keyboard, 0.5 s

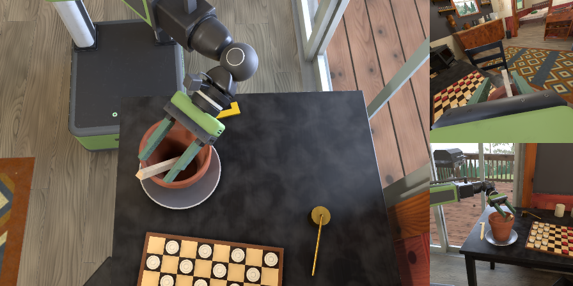R -109 702 222, -62 37 -69, -74 2 67, 59. Camera 896, 1 93 36, 100 -1 0

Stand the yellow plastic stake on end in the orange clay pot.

> d88 f1 w10 k4 q2 l5
